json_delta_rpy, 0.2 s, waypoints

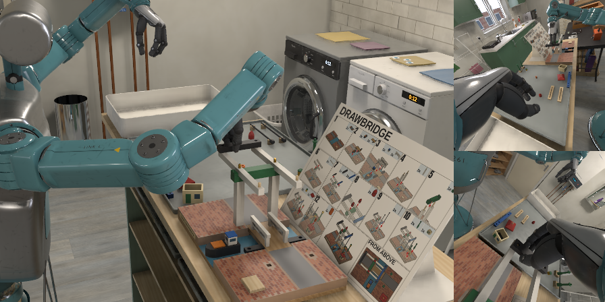R 570 -233 183, 0 2 -100, -3 100 2, 15, tips 15 31 124, 21 61 125, 5 61 125. L 506 276 292, -27 -26 -93, -71 71 0, 19, tips 15 -29 124, 22 -63 126, 4 -64 125. Base. Camera 117 -1331 673, 34 85 -39, 93 -37 1

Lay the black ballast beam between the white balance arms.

{"right": {"position": {"x": -0.3, "y": 0.7, "z": 0.0}, "rotation": {"roll": 0.0, "pitch": 0.0, "yaw": -0.2}, "grip": 0.01, "thumb": {"thumb_x": 1.0, "thumb_y": 14.6, "thumb_z": -4.4}, "index": {"index_x": -0.2, "index_y": -9.1, "index_z": -2.7}, "middle": {"middle_x": 0.1, "middle_y": -6.0, "middle_z": -2.5}}, "left": {"position": {"x": -0.3, "y": -10.4, "z": 9.4}, "rotation": {"roll": 0.5, "pitch": -0.7, "yaw": -1.0}, "grip": 0.33, "thumb": {"thumb_x": 0.0, "thumb_y": 8.0, "thumb_z": 0.0}, "index": {"index_x": -1.0, "index_y": -9.0, "index_z": -1.0}, "middle": {"middle_x": 0.0, "middle_y": -9.0, "middle_z": 0.0}}}
